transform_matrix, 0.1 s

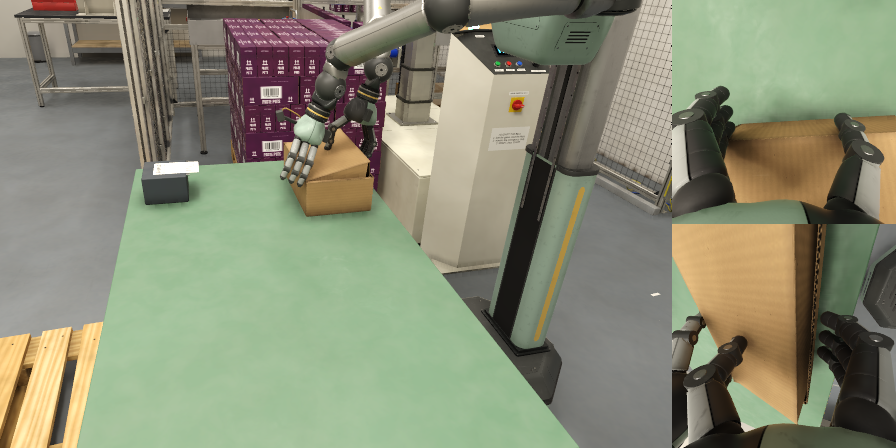R 545 -63 115, 34 3 -94, -94 -4 -34, 85, tips 0 -54 145, 23 49 147, 0 49 147, -23 49 147. L 711 6 96, 43 3 -90, -10 -99 -8, 121, tips 0 70 144, 23 -68 146, 0 -68 147, -23 -68 146. Base. Camera 906 1181 587, -23 -85 -48, -97 24 4
right matrix: 0.049 -0.940 0.336 0.545 -0.999 -0.041 0.031 -0.063 -0.016 -0.337 -0.941 0.115; gripper: 0.085; thumb: 0.000 -0.054 0.145; index: 0.023 0.049 0.147; middle: 0.000 0.049 0.147; ring: -0.023 0.049 0.147
left matrix: 0.898 -0.100 0.429 0.711 -0.124 -0.992 0.029 0.006 0.422 -0.079 -0.903 0.096; gripper: 0.121; thumb: 0.000 0.070 0.144; index: 0.023 -0.068 0.146; middle: 0.000 -0.068 0.147; ring: -0.023 -0.068 0.146
base: 0.000 0.000 0.000

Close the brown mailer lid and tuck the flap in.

right matrix: 0.050 -0.943 0.329 0.541 -0.999 -0.043 0.029 -0.063 -0.014 -0.330 -0.944 0.104; gripper: 0.069; thumb: 0.000 -0.047 0.145
left matrix: 0.898 -0.101 0.429 0.711 -0.126 -0.992 0.030 0.006 0.423 -0.081 -0.903 0.096; middle: 0.000 -0.068 0.146
